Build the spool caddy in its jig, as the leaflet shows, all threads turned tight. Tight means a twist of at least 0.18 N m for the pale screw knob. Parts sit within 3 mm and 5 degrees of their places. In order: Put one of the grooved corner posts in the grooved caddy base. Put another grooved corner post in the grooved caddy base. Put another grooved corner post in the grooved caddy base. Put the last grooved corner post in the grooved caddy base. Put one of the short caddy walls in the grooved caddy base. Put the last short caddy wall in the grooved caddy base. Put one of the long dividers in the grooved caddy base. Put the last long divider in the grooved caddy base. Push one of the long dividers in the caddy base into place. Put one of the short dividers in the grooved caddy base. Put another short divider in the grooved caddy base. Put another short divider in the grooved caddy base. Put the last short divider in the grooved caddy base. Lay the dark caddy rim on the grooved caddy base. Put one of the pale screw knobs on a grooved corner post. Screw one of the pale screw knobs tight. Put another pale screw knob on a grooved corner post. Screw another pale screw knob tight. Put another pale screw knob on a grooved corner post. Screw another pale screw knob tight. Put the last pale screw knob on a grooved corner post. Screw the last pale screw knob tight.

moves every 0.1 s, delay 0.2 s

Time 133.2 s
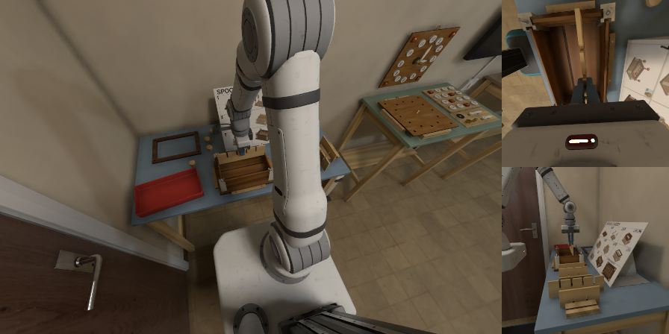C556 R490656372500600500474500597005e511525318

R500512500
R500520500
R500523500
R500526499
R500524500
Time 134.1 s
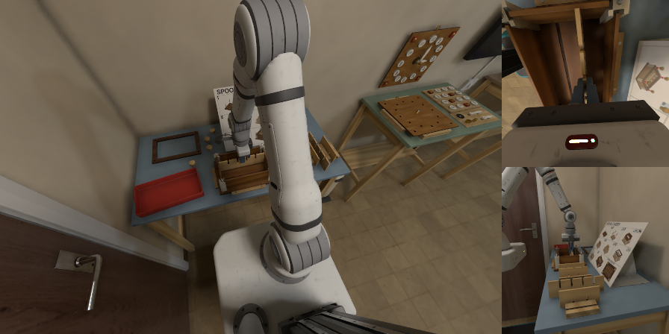C556 R490671371500600500474500597005e507532328

R500504500
R500505500
hold
hold
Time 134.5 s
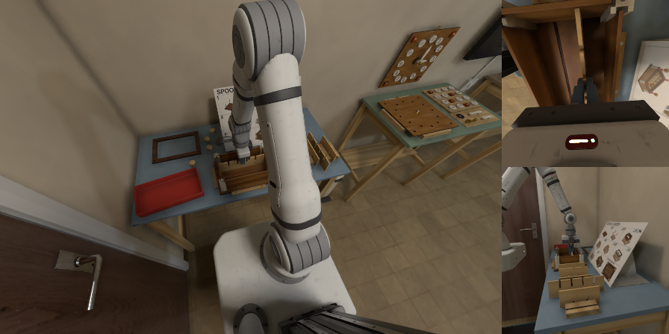C556 R490673372500600500474500597005e506533330

R500502500499501500512
hold
R500502500500500500500
hold
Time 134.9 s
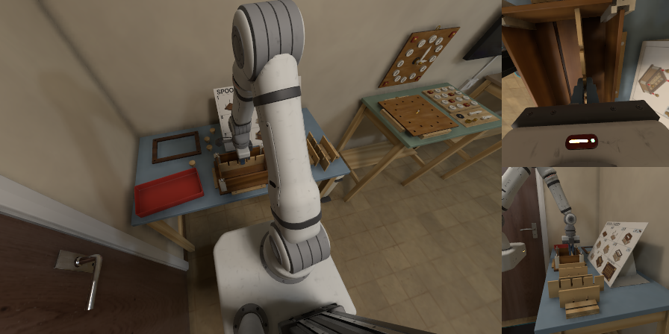C556 R490673372500600499475501597005e506533330

hold
hold
hold
hold
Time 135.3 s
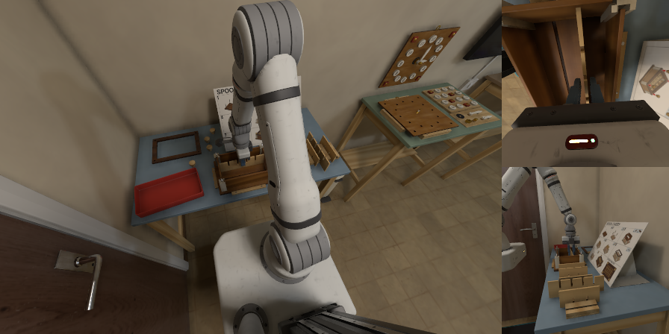C556 R490673372500600499474501597017e506533330

R500490500
R500480500
R500472500
R502472500500501500500
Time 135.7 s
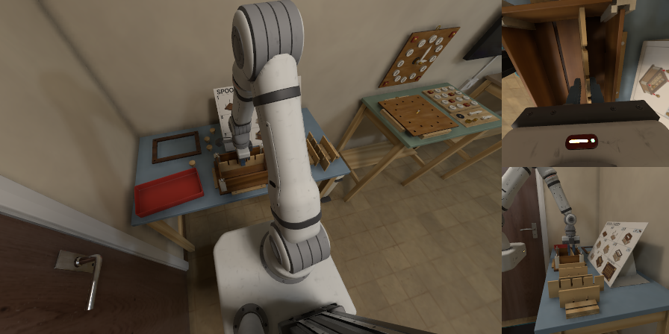C556 R490671371500600499474501597017e507531327

R506477501500503500500
R513485502500506500500
R521493504499510500500
R529497507499514500500
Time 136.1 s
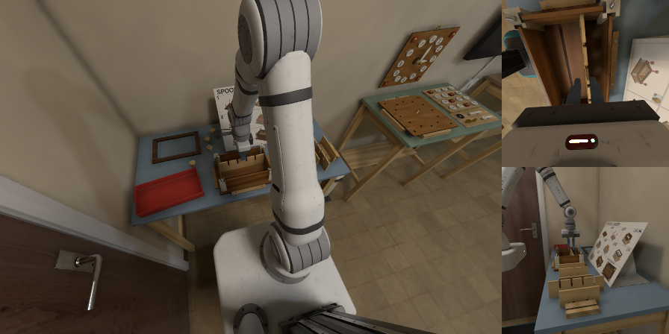C556 R493661372500600500478500598017e511526321

R535498508500517500500
R539497508500519499500
R540497508500520499500
R540498510500520499500
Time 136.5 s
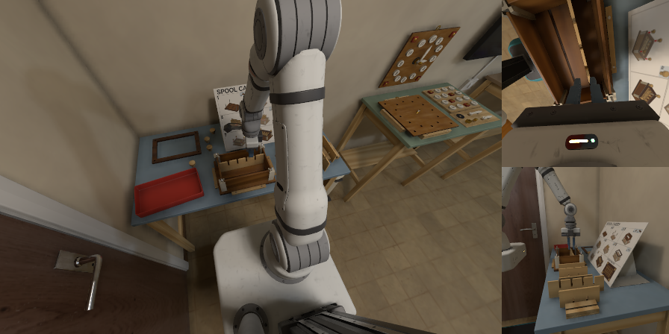C556 R506659375500600499501501600017e517526322

R540498509500520500500
R540498508500520500500
R540497508500520499500
R540497509500519499500
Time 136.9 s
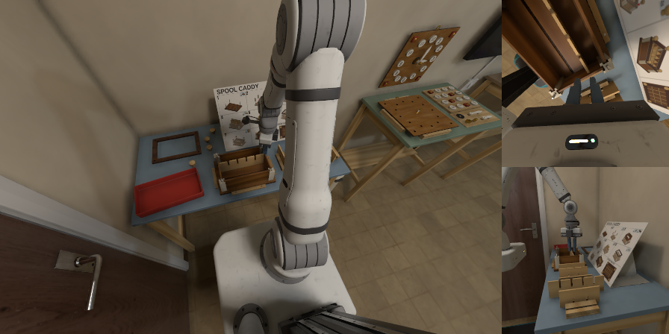C556 R520659378500600499525501597017e525526323

R540497509500519499500
R540498509500520500500
R540498509500520500500
R540498509500520499500
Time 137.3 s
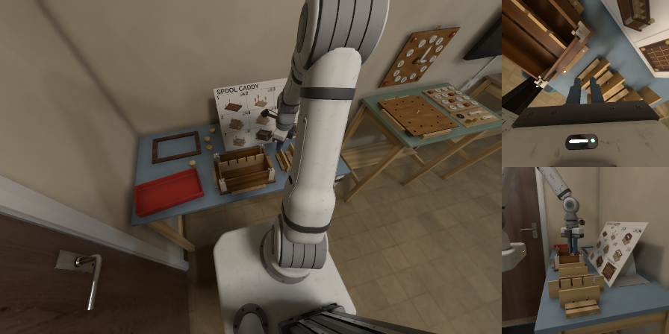C556 R536658382500600499551501586017e533527324

R540497508500519499500
R539497508500519499500
R540497509501520500500
R540498509500520500500
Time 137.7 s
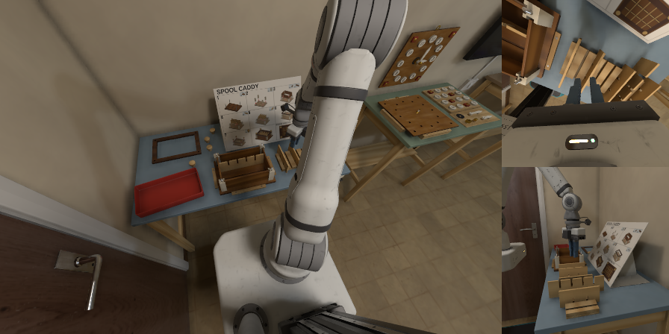C556 R554657386500600499575501566017e540529326

R540498508500520500500
R539498508500519499500
R536497508500518499500
R532498507500516499500
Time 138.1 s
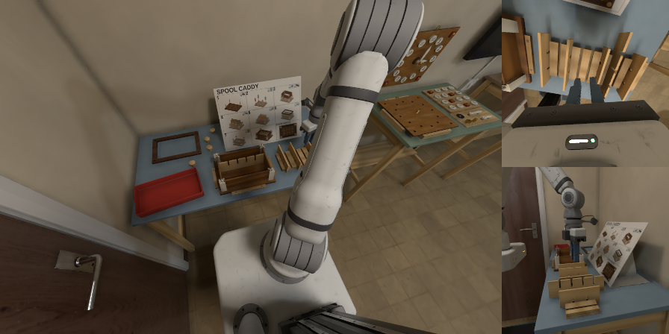C556 R570656389499600499590501543017e548531328

R524502506500512500500
R517508503500508500500
R508514502
R503516501
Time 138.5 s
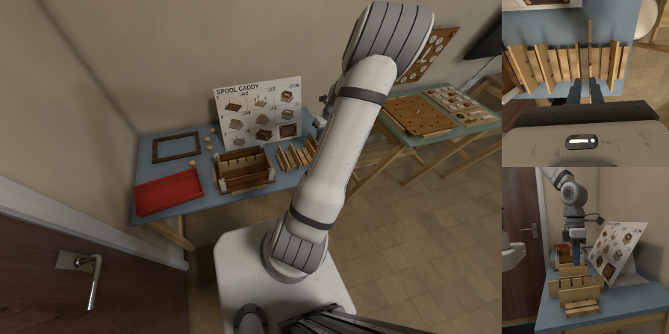C556 R580656391499600499596501527017e553534330

R500514500
R500508500
hold
hold
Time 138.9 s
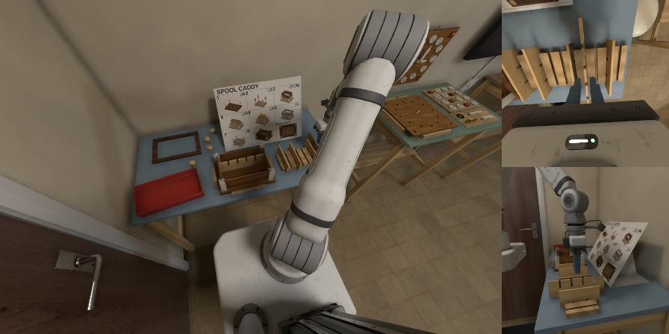C556 R581662392500600499597501525017e555537333

R500500500
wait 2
R500506499
R499514499500501499500
R499521500
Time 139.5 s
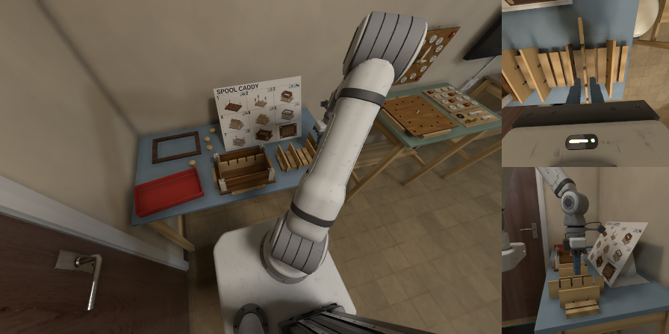C556 R581662392500600499597501525017e555537333

R500522500
R500520499
R500516499
R500510500
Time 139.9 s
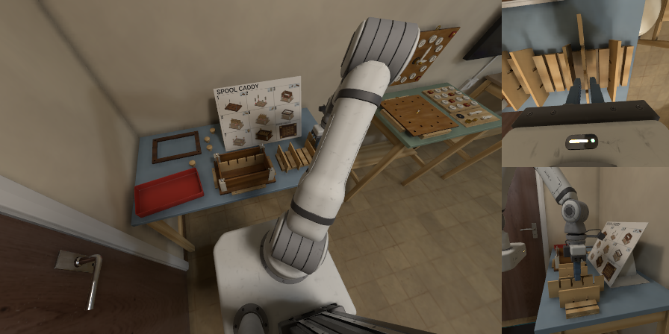C556 R581670391500600499597500525017e557541337

hold
hold
R500499500500500500483
hold
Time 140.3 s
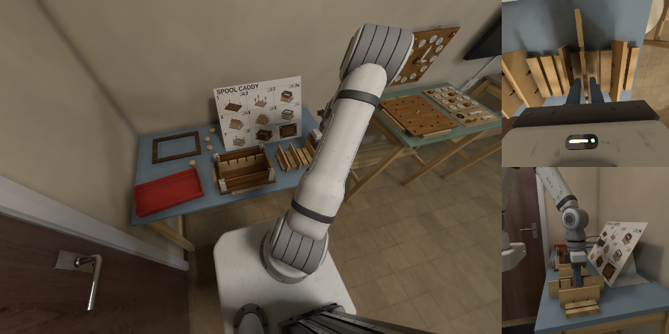C556 R581674392500600499597500525017e557543339

hold
hold
hold
hold
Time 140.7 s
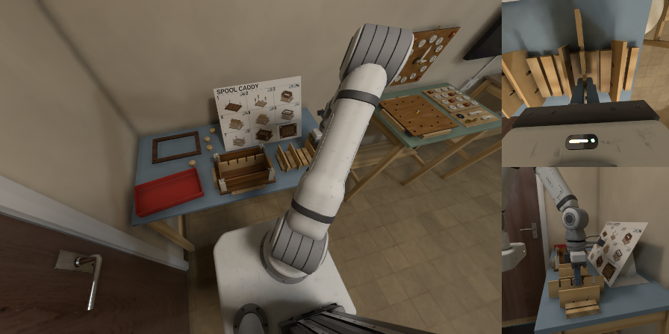C556 R581674392500600499597500525005e557543339

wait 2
R500490500
R500480500
R500469500
R500465499500499500500
R501467500500496500500
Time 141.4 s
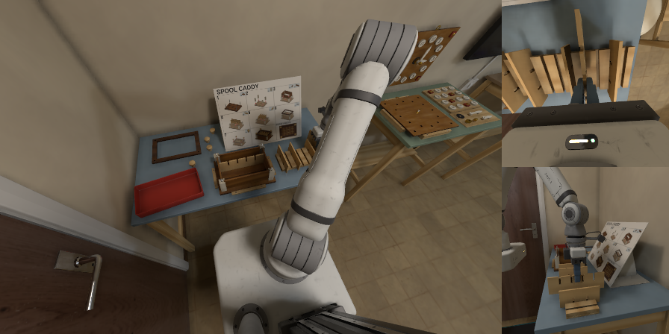C556 R581667392500600499597500525005e556539335

R501474499500493501500
R501483498500488501500
R499489497500485500500
R490492495500482500500
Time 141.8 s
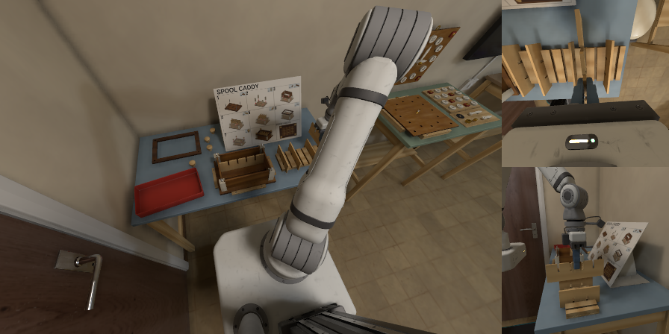C556 R582656391500600499594500534005e554534330

R479492492500481500500
R467492488500480500500
R459492486500480500500
R454492484500480500500
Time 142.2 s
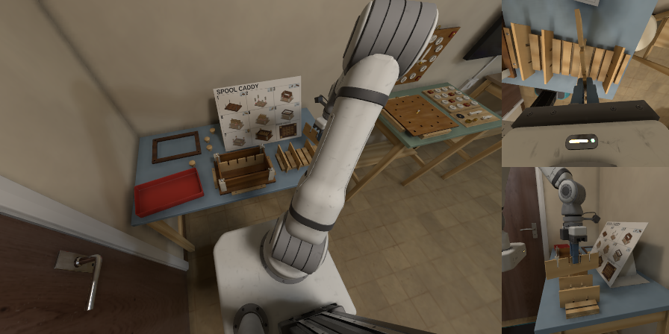C556 R572653387500600499580500560005e549530326

R453492484500480500500
R453491484500480501500
R453491484500480501500
R453491484500480501500
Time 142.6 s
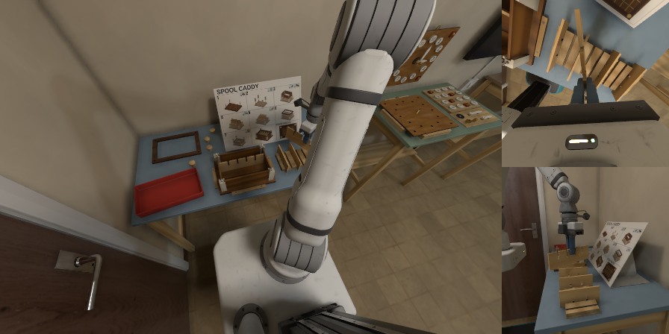C556 R556650382501600500563500578005e539525319

R452492484500480500500
R452492484500480500500
R453492484499480500500
R453491484499480501500
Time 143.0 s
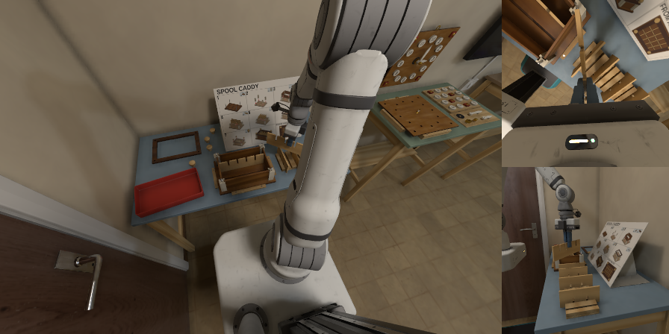C556 R536647375501600500539500592005e531520312

R453491485500480501500
R453492484500480501500
R453492484500480500500
R453492484499480500500
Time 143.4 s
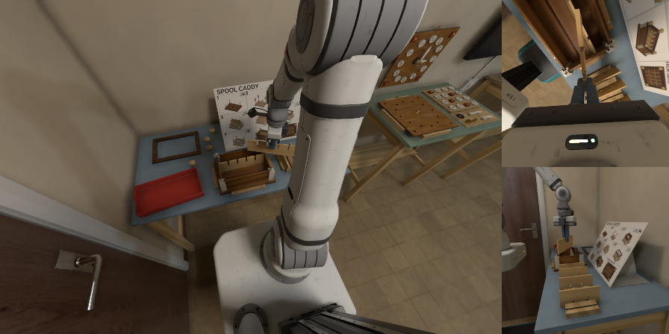C556 R517643369501600500511500599005e524518305

R455492486500481501500
R461494487500483501500
R468498489500487501500
R478508493499491500500
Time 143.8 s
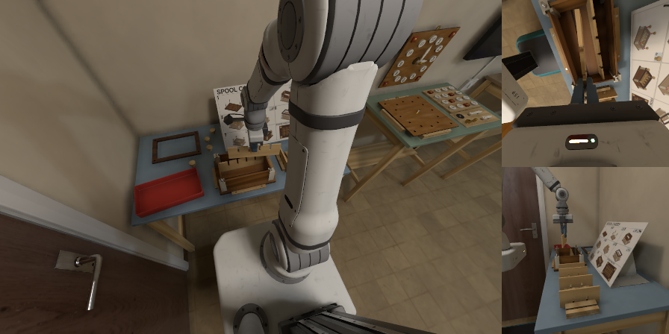C556 R498640362501600500482500598005e519517300

R486519496499494500500
R493525498
R498524499
R500516500
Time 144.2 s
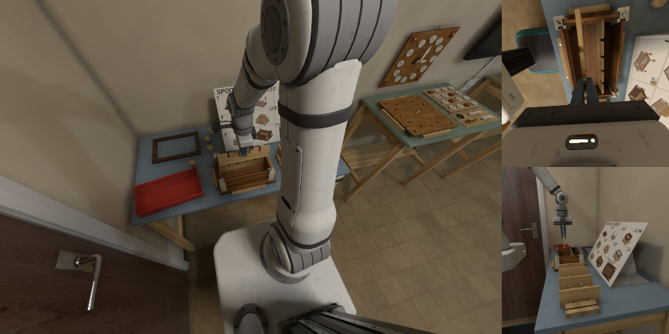C556 R493646361501600499475501597005e515518304

R500509500
R500503500
hold
hold
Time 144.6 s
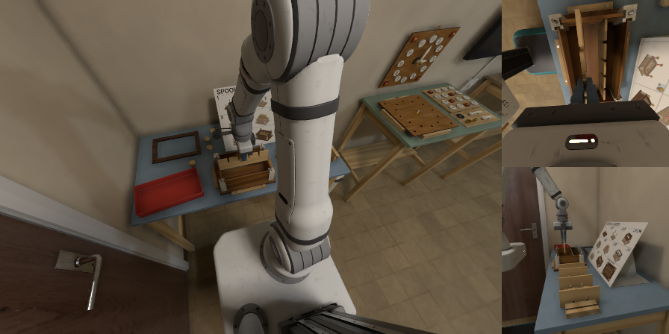C556 R493651360501600499475501597005e514520308

hold
R500500500
R501502500501499500500
R501504500
R501505500
R500505500
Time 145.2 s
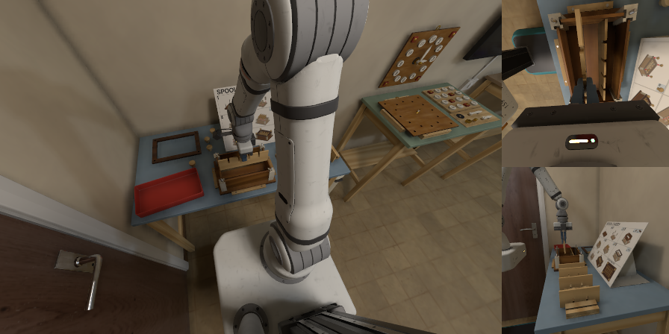C556 R493652361501600500474500597005e514520308

R500506500
R500506499
R500506499
R500505500
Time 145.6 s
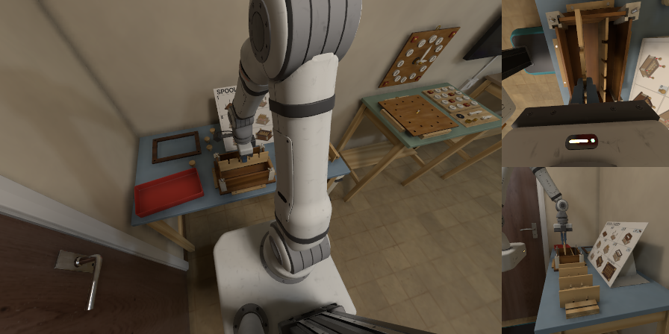C556 R493655361501600500474500597005e513521310

R500503500
hold
hold
R500500500
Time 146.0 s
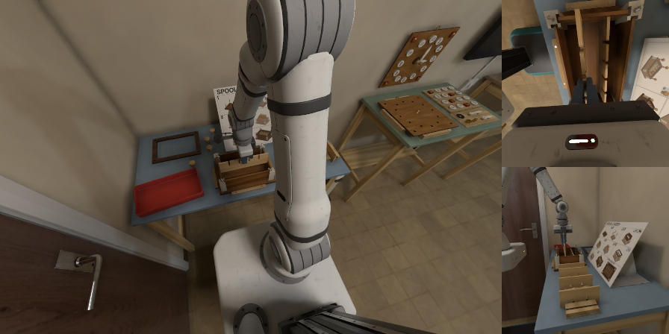C556 R493656361501600500474500597005e513521311

hold
R500503500
R500508500
R500515500
R500521500
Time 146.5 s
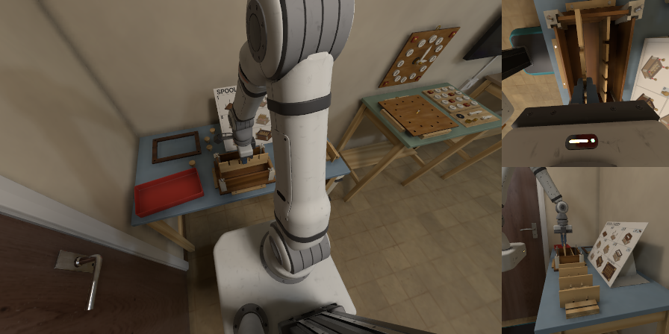C556 R493657361501600500474500597005e512522312

R500524500
R500525500
R500521500
R500515500
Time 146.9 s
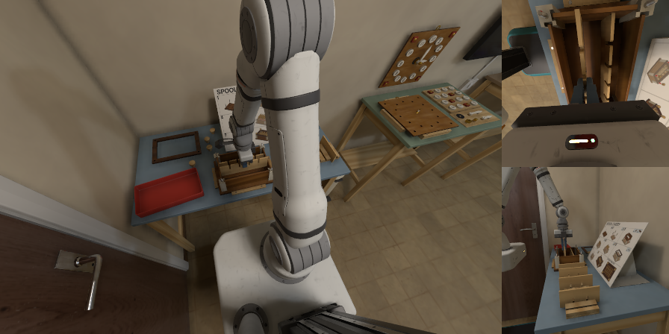C556 R493665361501600500474500597005e509526320

R500509500
R500506500
R500504500
R500504500
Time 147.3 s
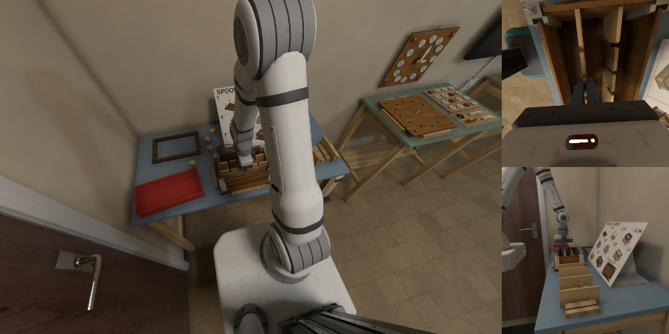C556 R493672361501600500474500597005e508529324

R500504500
hold
hold
R500500500
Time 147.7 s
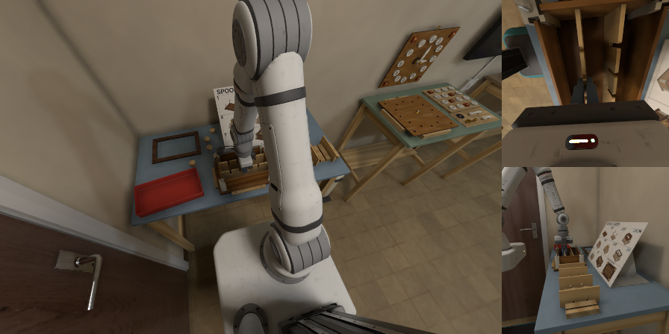C556 R493673361501600500474500597005e507529325

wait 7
R500500500500500500512
hold
hold
hold
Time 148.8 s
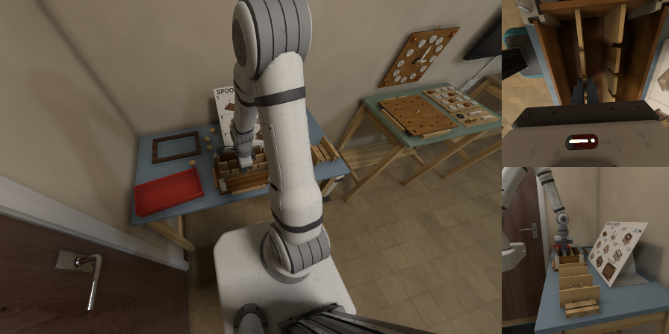C556 R493673361501600500474500597014e507529325

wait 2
R500492500500500500509
R500485500
R500477500
R500476501
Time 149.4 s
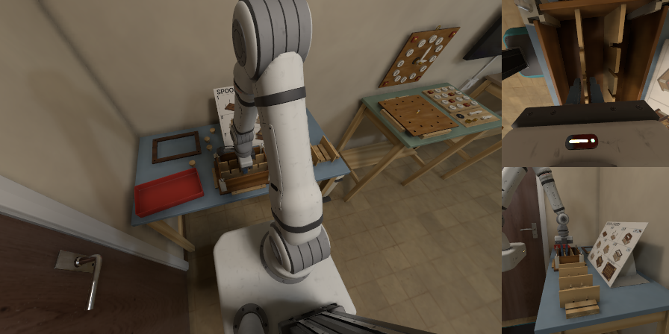C556 R493671361501600500474500597021e508528323

R499480506
R497487511
R495493519
R494498523
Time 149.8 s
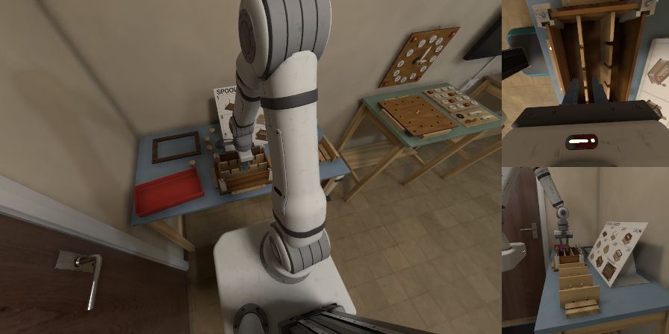C556 R492662363501600500474500597026e510524318

R495505521
R497510515
R498517507
R499521502
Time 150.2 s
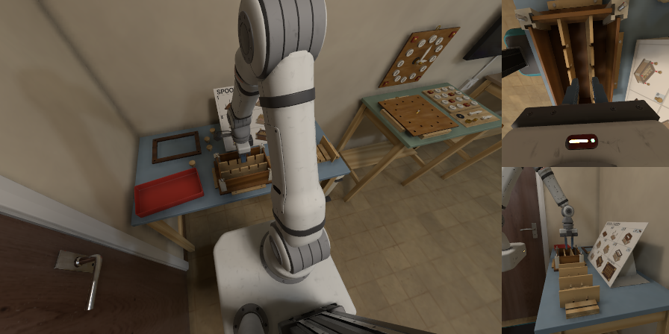C556 R490663371501600500474500597026e509528323

R500521500
R500517500
R500510500
hold
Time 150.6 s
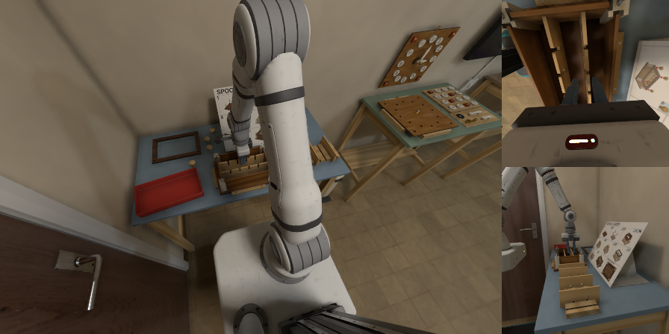C556 R490671371501600500474500597026e507532329

hold
R501499500500500501474
hold
hold
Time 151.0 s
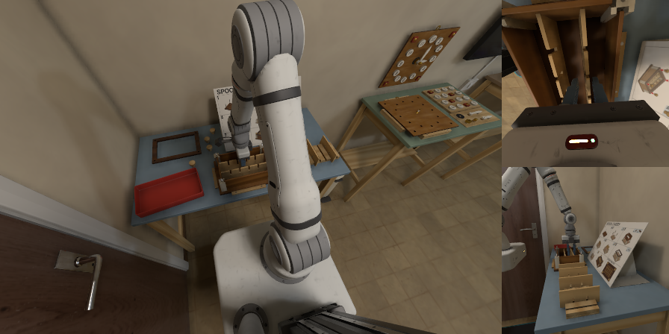C556 R490672371501600500474500597024e507532329

hold
hold
hold
hold
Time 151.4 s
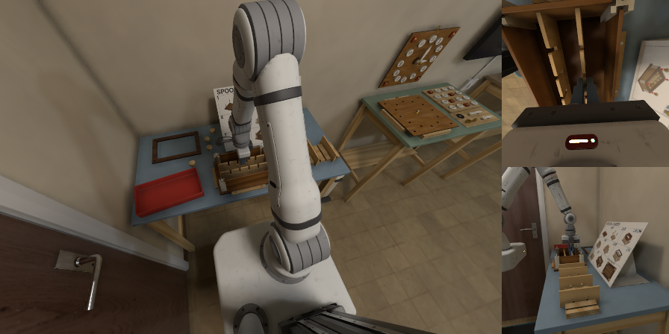C556 R490672372500600500474500597005e507532329

hold
R500500500500500500515
hold
hold
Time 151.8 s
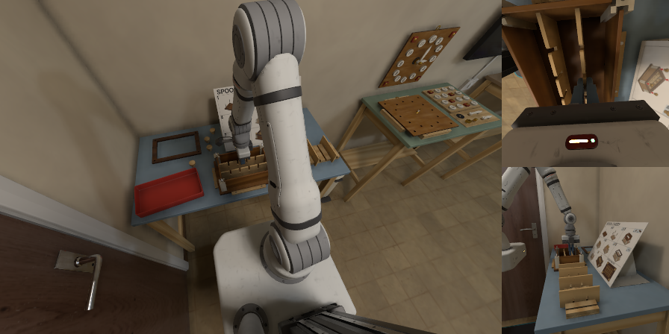C556 R490672372500600500474500597005e507532329

hold
hold
hold
hold
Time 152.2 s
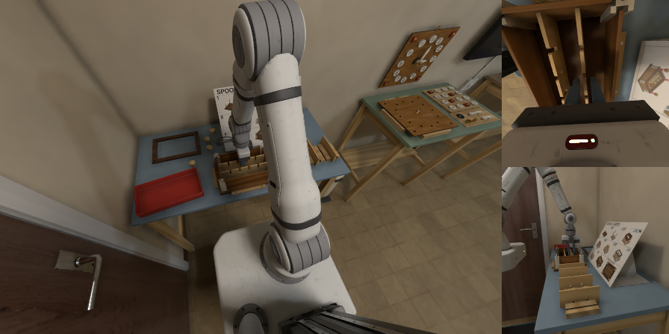C556 R490672372500600500474500597020e507532329

hold
hold
hold
hold
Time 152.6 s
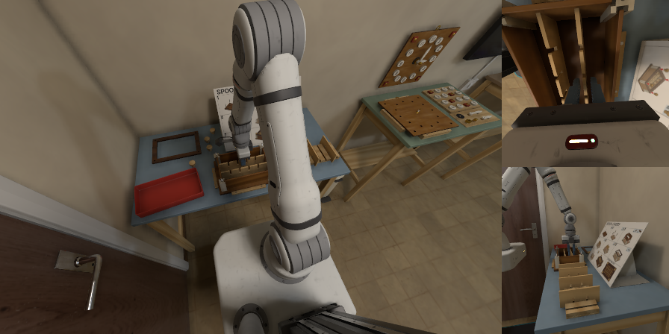C556 R490672372500600500474500597020e507532329

hold
R500491500
R500481500
R500471500
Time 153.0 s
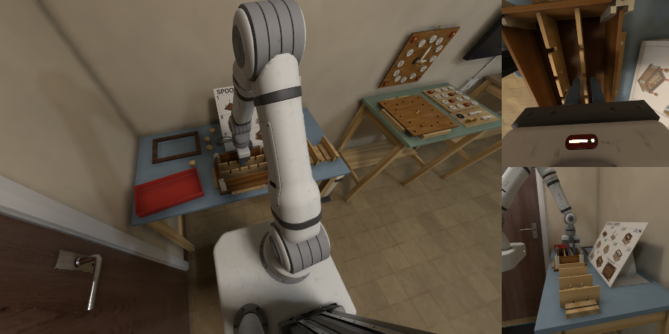C556 R490671371500600500474500597020e507532329

R501470499500501500497
R505475501500503500500
R510484502500506499500
R518492504500510500500
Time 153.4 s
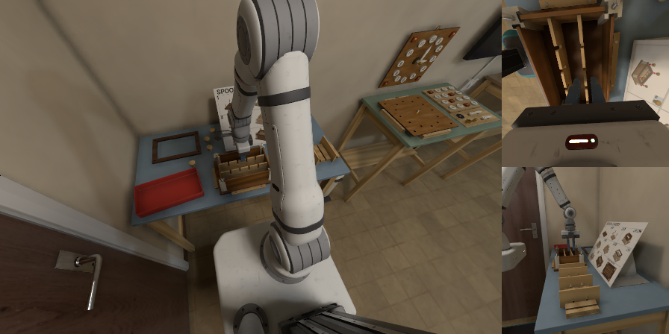C556 R491661372500600500475500597020e510526321

R525497505500513500500
R532498507500517500500
R536498508500519500500
R537498508500520500500
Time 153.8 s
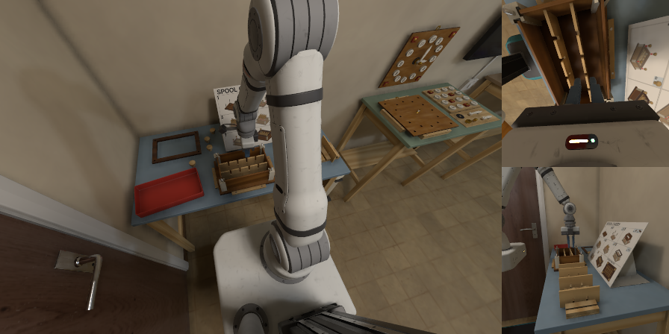C556 R500658374500600500493500600017e515525320

R537499508500520500500
R537498508500520499500
R537498508500520499500
R537498508500519500500
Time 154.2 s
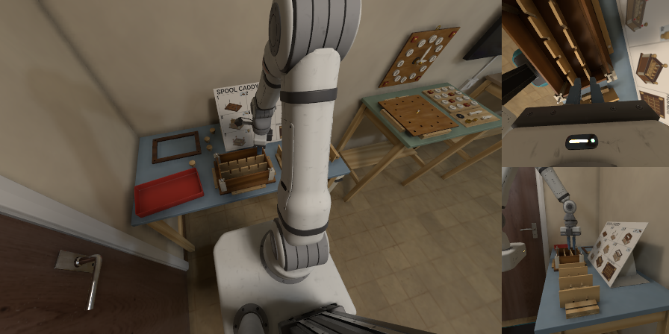C556 R513658377500600500518500598017e522525321

R537499507499519500500
R537499507499520500500
R537498508500520499500
R537498508500520499500
